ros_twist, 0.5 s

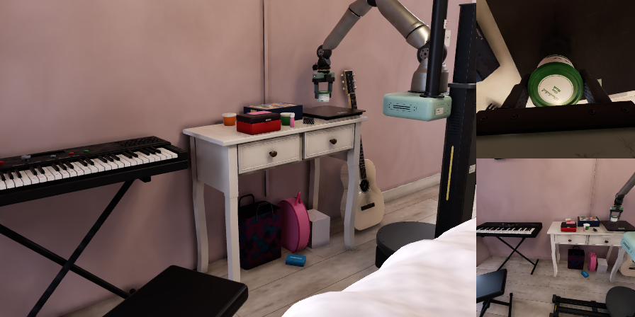R 572 94 871, 0 0 -100, -15 -99 0, 71. Base. Camera -1004 1714 1132, 80 -54 -26, -57 -82 -3

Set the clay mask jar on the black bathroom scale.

twist: {linear: {x: 0.056, y: -0.111, z: -0.092}, angular: {x: -0.01, y: 0.00, z: 0.38}}
gripper: {position: 0.048}
cmd_vel: {linear: {x: 0.000, y: 0.000}, angular: {z: 0.000}}
